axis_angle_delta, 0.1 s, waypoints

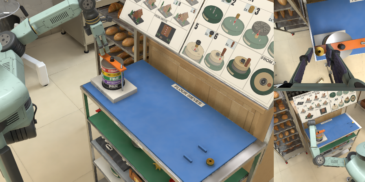R 754 102 199, 20 -8 -98, -37 -93 0, 40. Camera -110 -838 962, 59 50 -63, 65 -76 0

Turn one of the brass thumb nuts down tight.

position: 0.2 -0.1 -0.1; rotation: 0.39 0.92 0.01 11.3
